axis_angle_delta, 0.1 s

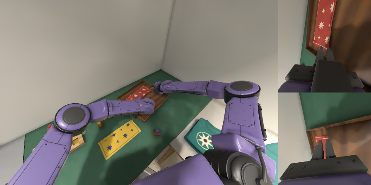R 654 -330 49, 70 14 -69, -63 -34 -70, 12. L 550 -135 48, 71 15 -69, -62 -34 -71, 12. Base. Camera 127 -26 618, 66 -22 -72, -32 -95 0

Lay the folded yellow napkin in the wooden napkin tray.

right position: -0.1 0.0 0.7; rotation: -0.41 0.91 0.07 0.1
left position: -0.2 0.0 0.7; rotation: 0.27 -0.95 -0.13 0.1
base: 0.0 0.0 0.0
